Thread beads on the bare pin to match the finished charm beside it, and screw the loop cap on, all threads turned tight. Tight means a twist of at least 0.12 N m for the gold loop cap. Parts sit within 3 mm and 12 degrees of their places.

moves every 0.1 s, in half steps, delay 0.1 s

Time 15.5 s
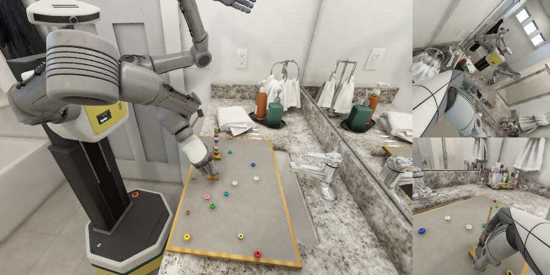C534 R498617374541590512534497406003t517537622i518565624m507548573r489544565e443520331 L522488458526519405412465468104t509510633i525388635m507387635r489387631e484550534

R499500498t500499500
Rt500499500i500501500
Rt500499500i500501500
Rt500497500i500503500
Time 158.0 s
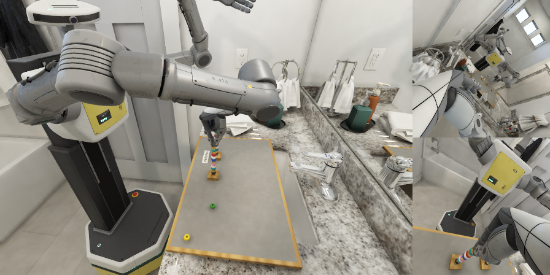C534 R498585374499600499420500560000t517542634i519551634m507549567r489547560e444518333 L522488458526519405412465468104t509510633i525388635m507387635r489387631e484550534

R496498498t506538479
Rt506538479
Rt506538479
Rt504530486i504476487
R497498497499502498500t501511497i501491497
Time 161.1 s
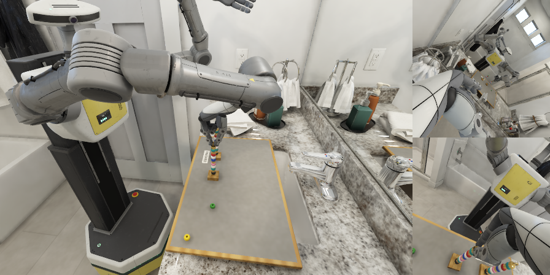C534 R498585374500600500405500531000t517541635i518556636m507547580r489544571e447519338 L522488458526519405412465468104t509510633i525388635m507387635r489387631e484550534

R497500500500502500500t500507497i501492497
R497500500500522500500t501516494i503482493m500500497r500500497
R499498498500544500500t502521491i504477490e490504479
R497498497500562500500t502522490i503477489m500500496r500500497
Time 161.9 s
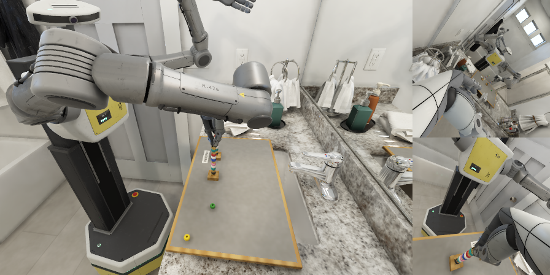C534 R498585374499600499442500582000t517540634i519550634m507547573r489544565e438517326 L522488458526519405412465468104t509510633i525388635m507387635r489387631e484550534

R499498498502548499500t506539479i506470482m500500497r500501497
R497498497502528499500t506540479m500500497r500501497
Rt506538480m500501497r500501498
R497496497499504498500t505538480
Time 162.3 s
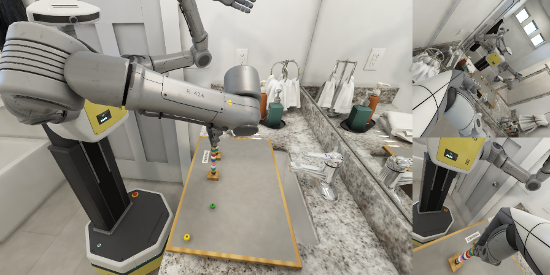C534 R498585374499600500461499592000t517541634i519550634m507547569r489545561e434516322 L522488458526519405412465468104t509510633i525388635m507387635r489387631e484550534

Rt506538480m500501498r500502499
Rt506538480
Rt504530486i504476487
Rt501511497i501492497m500500501r500499500
Rt500499500i500501500r500499501
R497498500500500500500
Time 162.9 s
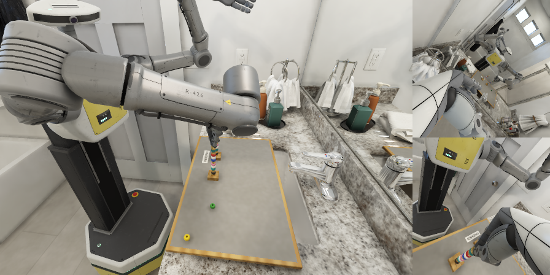C534 R498585374500600500462500593000t517540634i519551634m507548568r489546560e434515322 L522488458526519405412465468104t509510633i525388635m507387635r489387631e484550534

R497498500t500500499
Ri499502501
Rt500500499i499505501
Rt500497499i498515502m500499503r500499503
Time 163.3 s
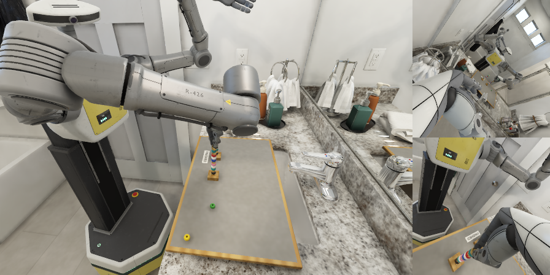C534 R498585374500600500462500592000t516536634i519551634m507548568r489546561e434515322 L522488458526519405412465468104t509510633i525388635m507387635r489387631e484550534

Rt499493499i497523501m500499507r500499505
Rt499492500i498518499m500499508r500499506
Rt499496500i499507499m500498505r500499506
Rt500500501i500499500m500499504r500499505
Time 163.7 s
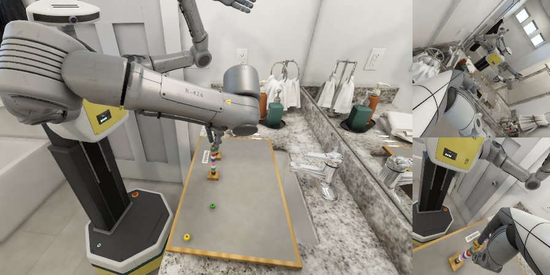C534 R498585374500600500462500592014t515529634i517572635m507547576r489545567e434515322 L522488458526519405412465468104t509510633i525388635m507387635r489387631e484550534

Rt501502501r500499503
Rt501503500
Rm499501501
Rm499501501
hold
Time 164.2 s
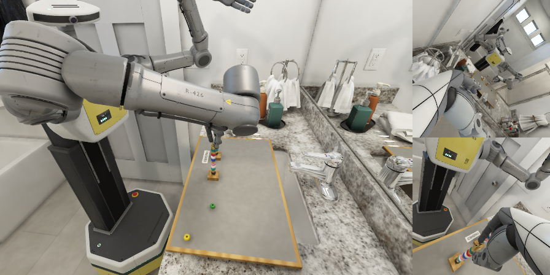C534 R498585374500600500462500592010t516532634i517570635m506547579r489543571e434515322 L522488458526519405412465468104t509510633i525388635m507387635r489387631e484550534

hold
R494474500t499495500i499504500
R492448499500498500500t498492500i499508500
R487434501497484505500
R484438503495470512500i500504500
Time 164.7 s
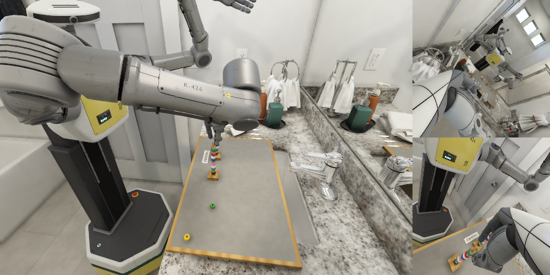C534 R497578374499600500461500592019t515526634i516575635m506547580r489543571e433512323 L522488458526519405412465468104t509510633i525388635m507387635r489387631e484550534

R481444506492458518500
R478450506489454518500
R471456507486452518500
R463460506486452518500e530484562
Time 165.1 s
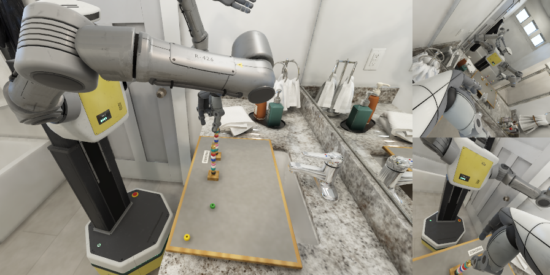C534 R493567374490599492436499577022t514524634i517577635m506547580r489543571e439509334 L523488458526519405412465468104t509510633i525388635m507387635r489387631e484550534

R457464506483450517500e520478559
R454468505482452516500
R453476507482456513500
R457484506485464510500e497466542
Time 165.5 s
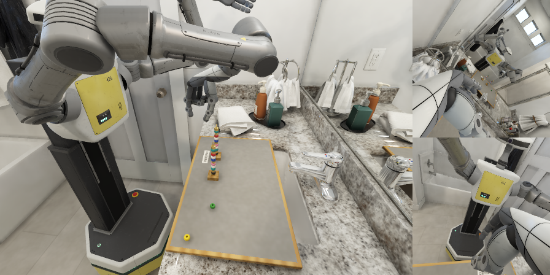C534 R485560375484596476414498551022t514524634i517577635m506547580r489543571e441503343 L522488459526519405412465468104t509510633i525388635m507387635r489387631e484550534

R472492501491478505500e499474533
R486496499497492503500e502492517
hold
hold
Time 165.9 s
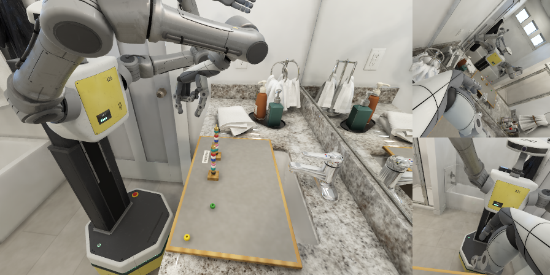C534 R480559375485594469408498539022t514524634i517577635m506547580r489543571e440499347 L522488459526519405412465468104t509510633i525388635m507387635r489387631e484550534

hold
R497498500
hold
hold
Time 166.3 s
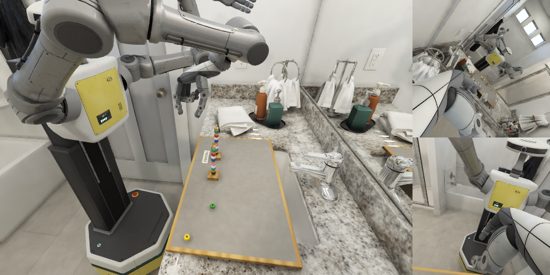C534 R481559375484594469408497539022t514524634i517577635m506547580r489543571e440499347 L522488458526519405412465468104t509510633i525388635m507387635r489387631e484550534

hold
hold
hold
hold
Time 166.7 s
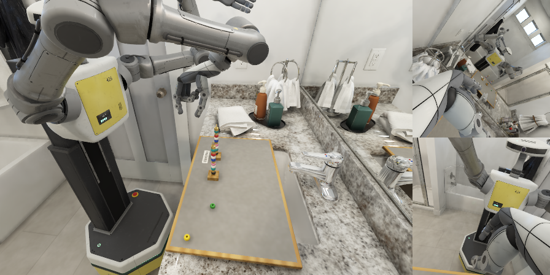C534 R481559375484594469408497539022t514524634i517577635m506547580r489543571e440499347 L522488458526519405412465468104t509510633i525388635m507387635r489387631e484550534

hold
hold
hold
hold
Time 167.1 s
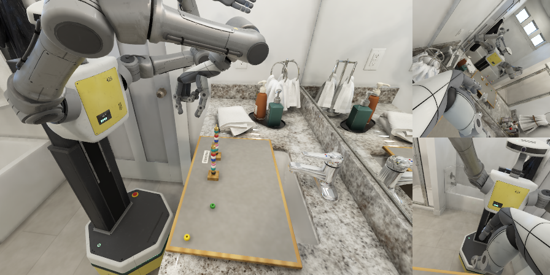C534 R481559375484594469408497539022t514524634i517577635m506547580r489543571e440499347 L522488459526519405412465468104t509510633i525388635m507387635r489387631e484550534

done
